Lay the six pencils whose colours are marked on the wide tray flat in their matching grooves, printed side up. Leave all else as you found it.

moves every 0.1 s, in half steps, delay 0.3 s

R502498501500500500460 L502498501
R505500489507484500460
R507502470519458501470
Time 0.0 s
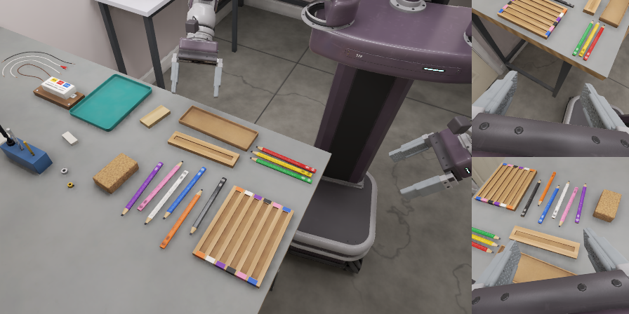C551 R476644415492565424401489501094e505542457 L587646357427568502510508599094e635541373

R509506457526440502500 L503500500
R509508454528434506500
R509510454527434510500
R509510454526434512500
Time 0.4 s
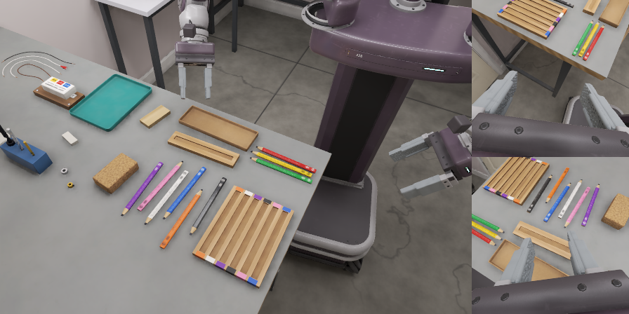C551 R477645411506571430403489480051e504542454 L587646358427568501510508599094e635541373

R510512455524434515500
R509512457521434518500
R511514458519434521500
R511516458515436523500
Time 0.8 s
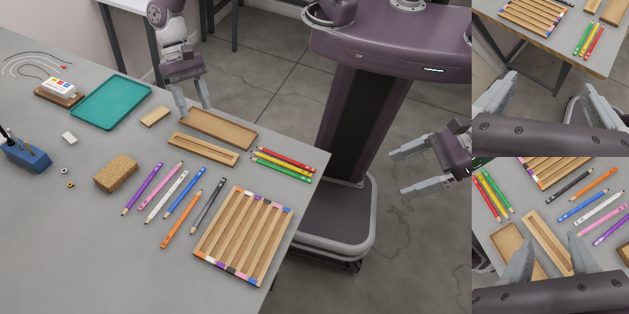C551 R478648401529584454424492436051e500542440 L587646357427568502510508599094e635541373

R511518458514434525500
R509518460511436525500
R509518460507436528500
R509518460503434530500
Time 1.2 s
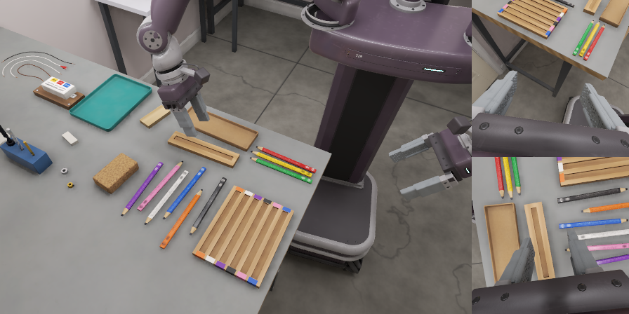C551 R480651392531593481463493407051e501544425 L587646357427568502510508599094e635541373

R508520461499434529500
R508520461497434528500
R508520461493436527500
R509520460490436527500
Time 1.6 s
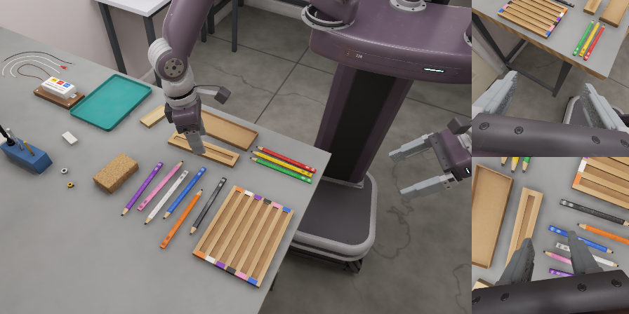C551 R481656383517599498511496401051e507546414 L587646357427568502510508599094e635541373

R508520461487436525500
R508518461485434524500
R508520461481434523500
R508520461479434519500
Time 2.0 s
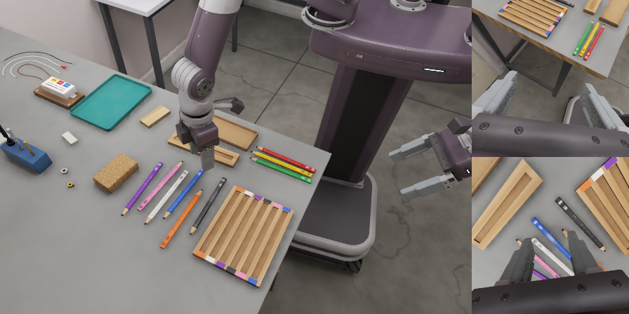C551 R483661375499600496556498417051e512547407 L587646357427568502510508599094e635541373

R506512472482452514500
R501504488490478507500
R501498498
hold
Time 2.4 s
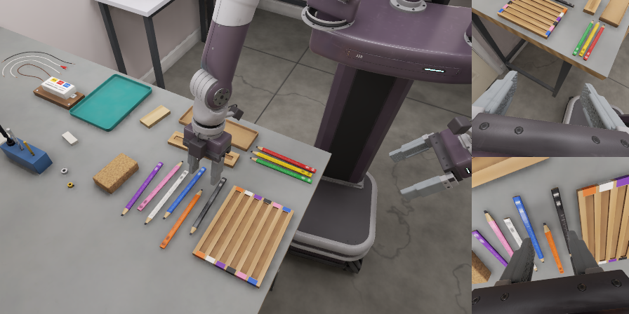C551 R484665366489598481588500452051e515550405 L587646357427568502510508599094e635541373

R502498501500500500500
hold
R500500493500500500472
R498508459
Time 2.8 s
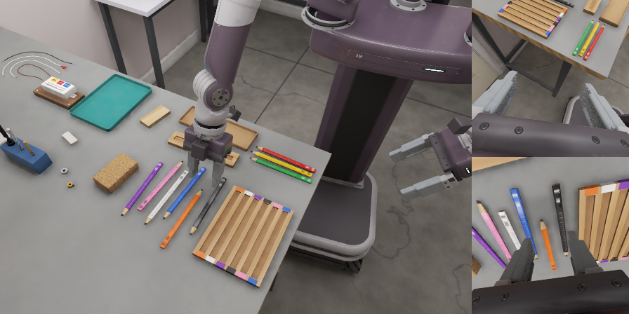C551 R484666366489597477590500456051e516551406 L587646357427568502510508599094e635541373

R493522428498498499500
R493542418
R495554432
R498548462
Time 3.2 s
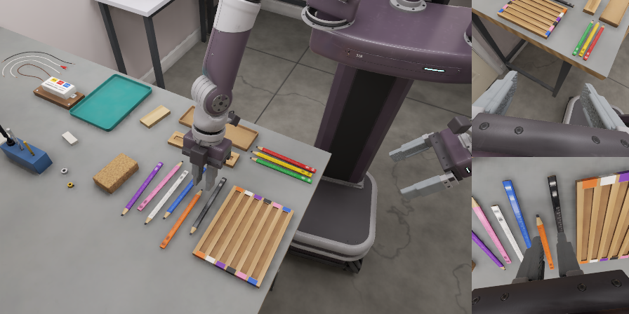C551 R484667360489597477590500457023e516552404 L588646357427568501510508599094e635541373

R501534488
R503518500
R503510502
R502506501
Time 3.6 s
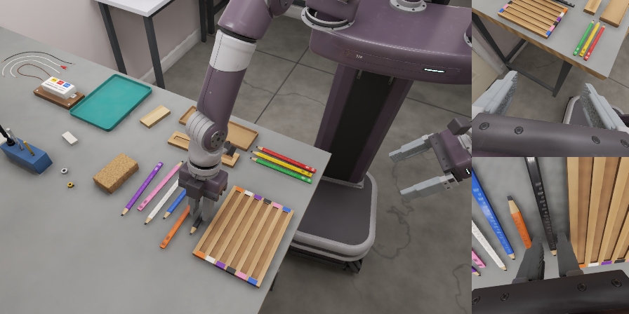C551 R482677348490597478590500457023e514565395 L587646357427568502510508599094e635541373

hold
hold
hold
hold
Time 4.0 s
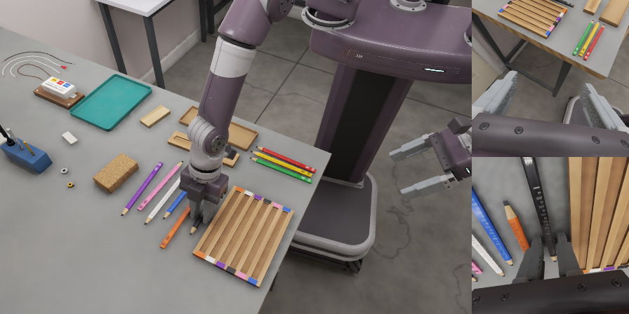C551 R483680348489597477590500457023e514568395 L587646357427568502510508599094e636541373

hold
R503496502
R503494502
hold
R502498504
hold
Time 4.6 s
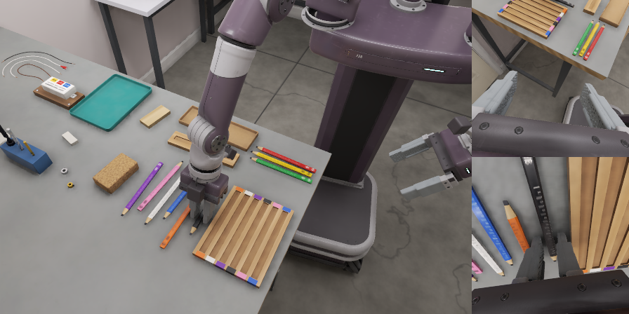C551 R483680348489597477590500457023e514568395 L587646357427568502510508599094e636541373

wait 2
R502500501
hold
R502500501
hold
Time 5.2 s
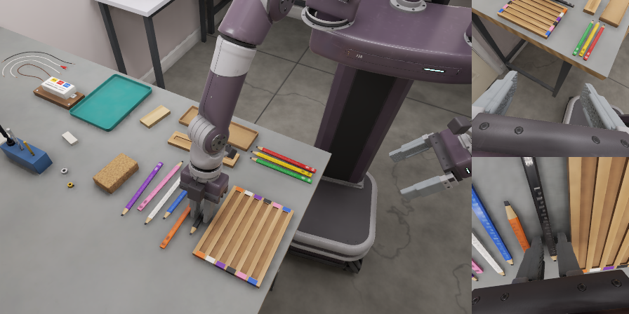C551 R483679349489597477590500457023e514567395 L587646357427568502510508599094e635541373

hold
R502498501500500500478
hold
hold
hold
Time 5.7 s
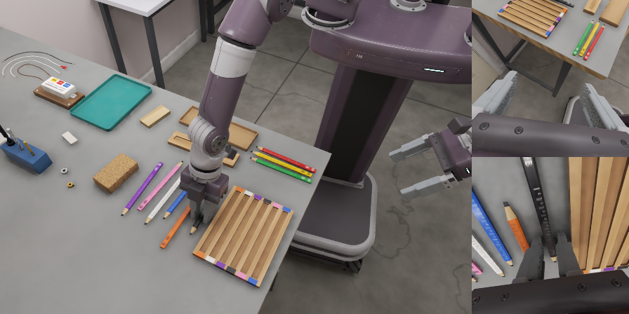C551 R483680349489597477590500457023e514568395 L587646357427568502510508599094e635541373

hold
R502484501
R502466501
R524450498
R559442494
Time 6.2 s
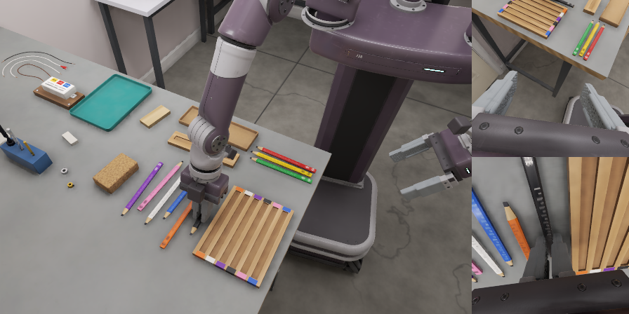C551 R483680349490597477590500457011e514568395 L587646357427568502510508599094e635541373

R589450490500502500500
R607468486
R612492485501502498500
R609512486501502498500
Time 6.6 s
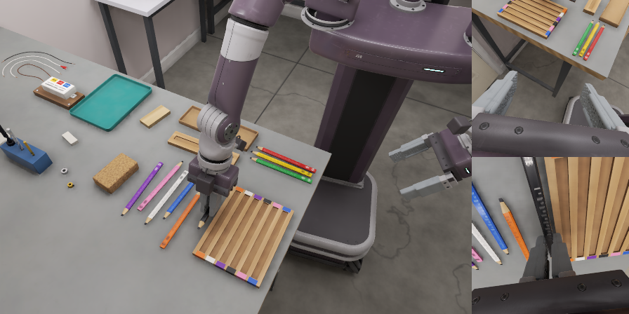C551 R490670348489597476590500457011e518559395 L587646357427568502510508599094e635541373

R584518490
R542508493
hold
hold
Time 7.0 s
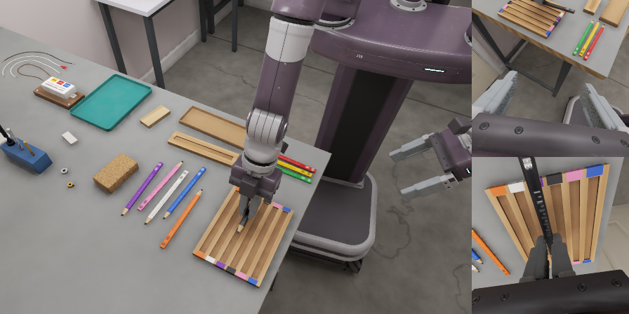C551 R512669345489597477590500456011e531553391 L588646357427568502510508599094e635541373

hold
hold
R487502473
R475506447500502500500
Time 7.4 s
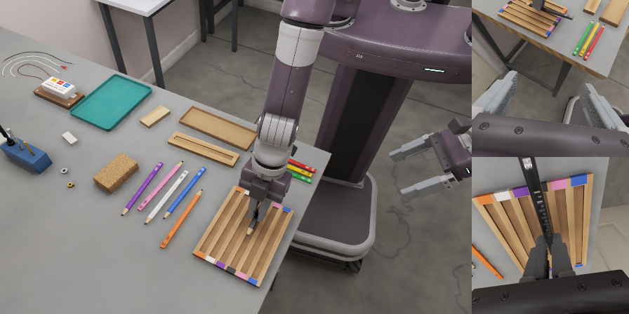C551 R515670344489597477590500456011e534554390 L587646357427568502510508599094e635541373

R467508434
R467508436
R480512460
R492516487
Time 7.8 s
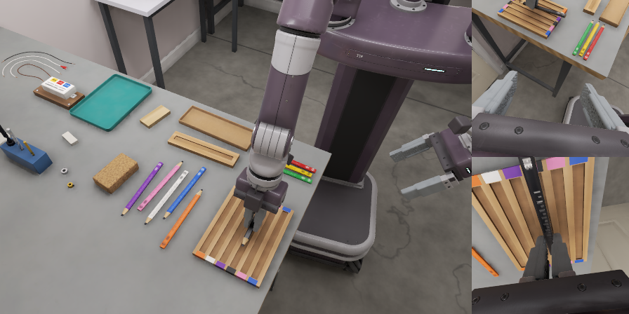C551 R511671337489597478589500455011e533557388 L588646357427568502510508599094e636541373

R500516500
R500516500
R500512500
R500508503
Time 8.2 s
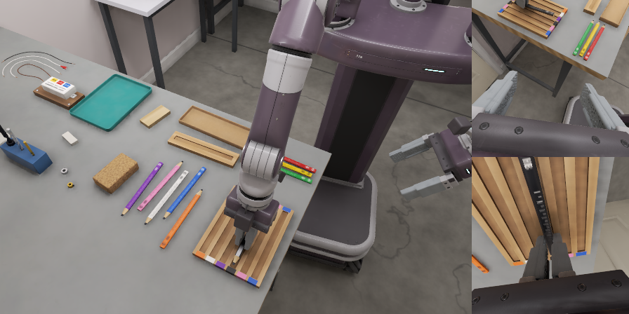C551 R508674330489597477589500455011e531564384 L587646357427568502510508599094e635541373

R500502503
R502500504
hold
hold
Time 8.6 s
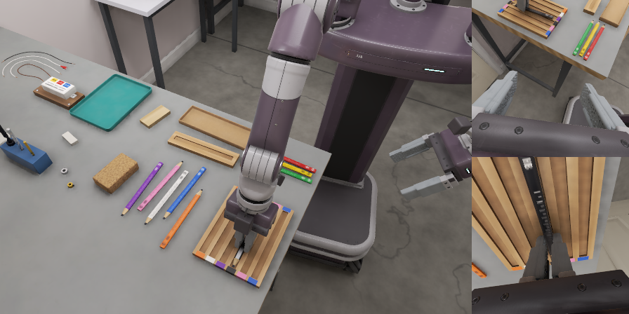C551 R507677329489597477589500455011e530567384 L587646357427568502510508599094e635541373

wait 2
R500498500492500504500
R500496500486500509500
R502496501487500508500
R503498502
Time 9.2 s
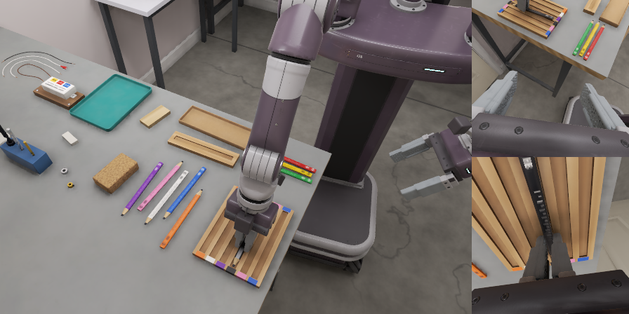C551 R508677330489597477589500455011e531567384 L588646357427568502510508599094e635541373

hold
hold
R500498503500500500510
R500498503500500500505
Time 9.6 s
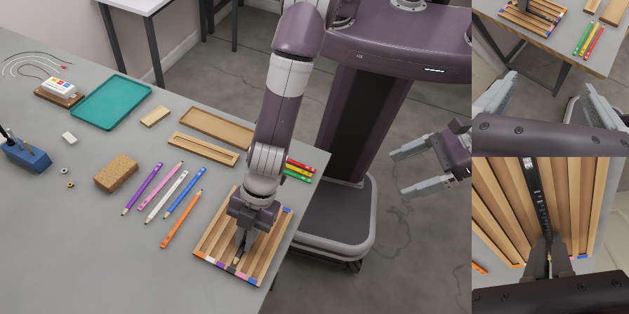C551 R508677330485594470589500455011e532566385 L588646357427568502510508599094e635541373

hold
hold
R502494501
R502480501
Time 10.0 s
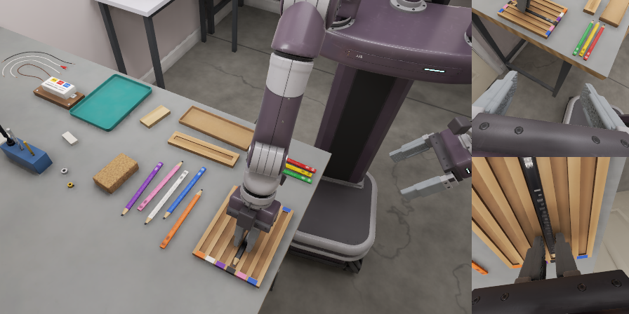C551 R508677330485594470589500455016e531566385 L588646357427568502510508599094e635541373

R498464503
R481450513504500498500
R461446526507500498500
R442466539508500496500
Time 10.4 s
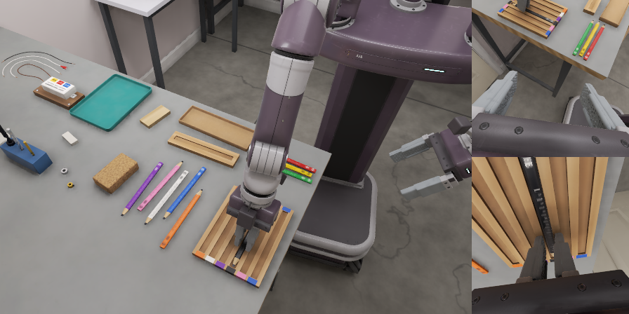C551 R508676330485594470589500455016e532565385 L587646357427568502510508599094e635541373

R435490544508500496500
R458502531
R483500513
hold
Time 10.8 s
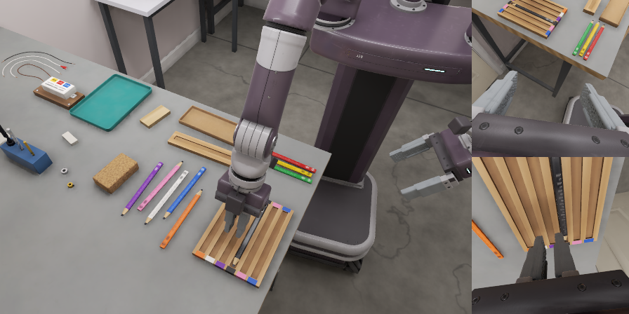C551 R501667334486595473589500455016e527557389 L588646357427568502510508599094e636541373

hold
R465502504500502500506
R427508509
R407514509
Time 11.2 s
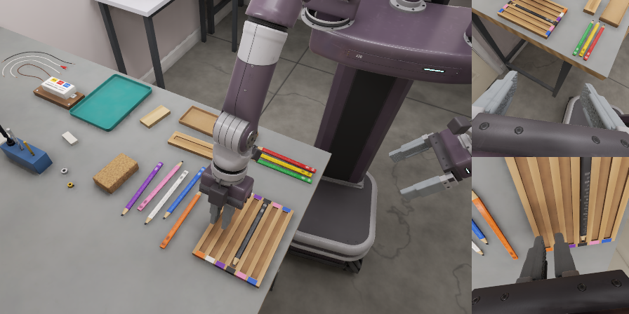C551 R495667338488596475589500455016e524557391 L587646357427568502510508599094e635541373

R409518510
R417528509
R427536509
R454536506
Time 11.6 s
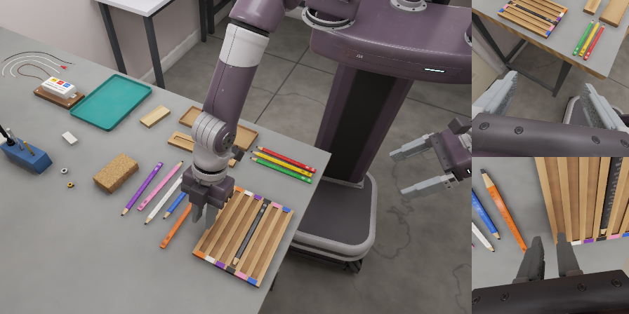C551 R483669339488596476589500454022e517562392 L588646357427568502510508599094e636541373

R483532503
R500522500
R503512500
R502504501
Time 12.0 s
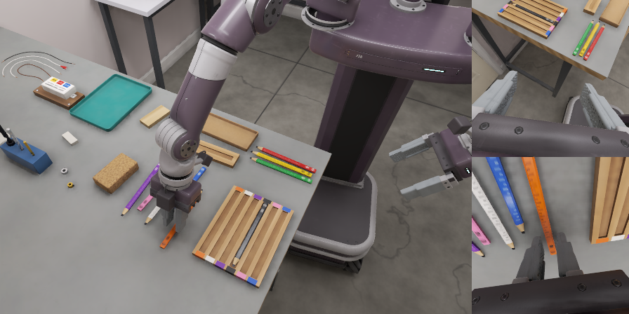C551 R468676341488596476589500454022e509574394 L587646357427568502510508599094e636541373

hold
hold
hold
R502496501500500500478
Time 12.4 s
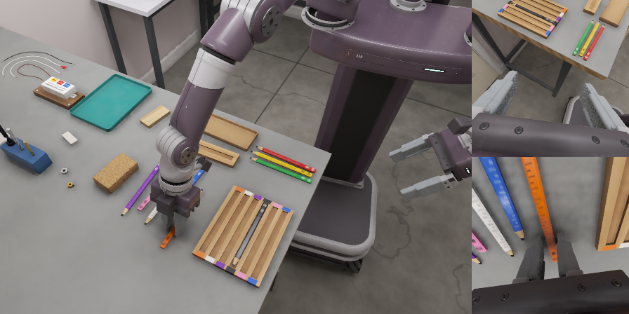C551 R468680340487596476589500454022e508577394 L587646357427568502510508599094e636541373

hold
hold
hold
R502494501
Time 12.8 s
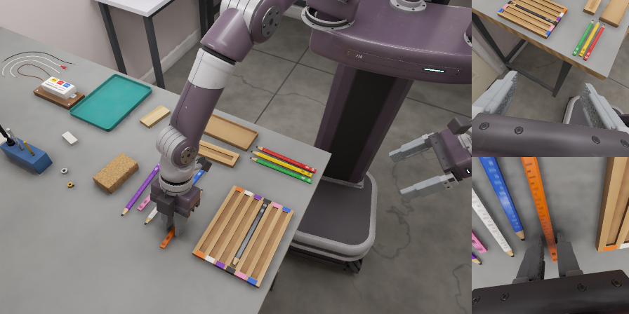C551 R468680340487596476589500454011e508577394 L587646357427568502510508599094e635541373

R502478501
R504460501
R515444489
R529438474
R541442458
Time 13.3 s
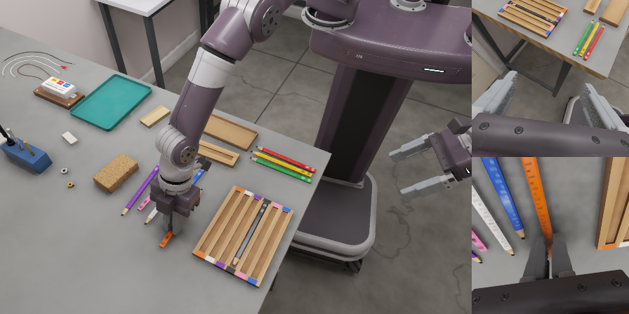C551 R468678340487596475589500454011e508576394 L587646357427568502510508599094e635541373

R548456451500498500500
R553476445
R549494447
R532502466
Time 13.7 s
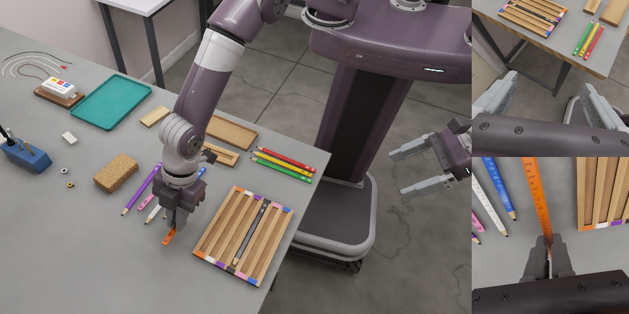C551 R472667335487596475589500454011e512567392 L587646357427568502510508599094e635541373

hold
hold
hold
R520510530
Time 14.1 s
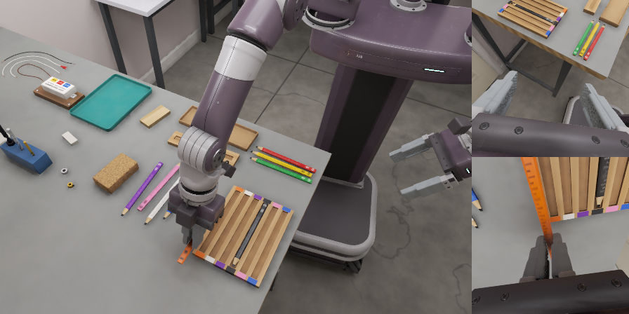C551 R481665325487596476589500455011e518568387 L587646357427568502510508599094e635541373

R540524554
R547538564
R539544556
R524540535
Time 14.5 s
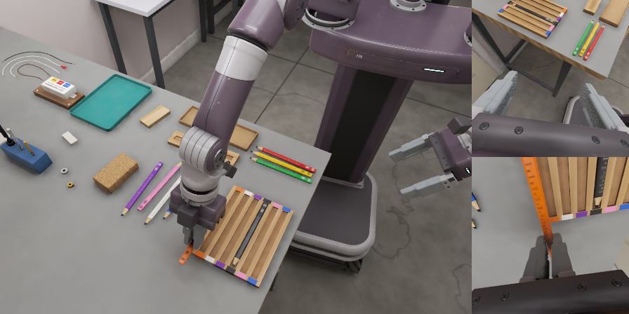C551 R483666327488596475589500455011e519566388 L587646357427568502510508599094e636541373

R509528514
R503516502
R502510501
R502504501
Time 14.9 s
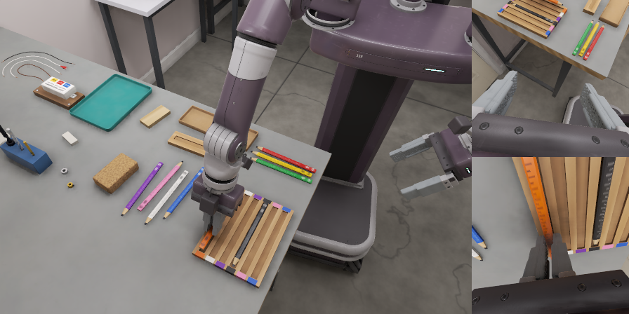C551 R490674337487596475589500455011e520565390 L588646357427568502510508599094e636541373

R500500500
hold
hold
hold
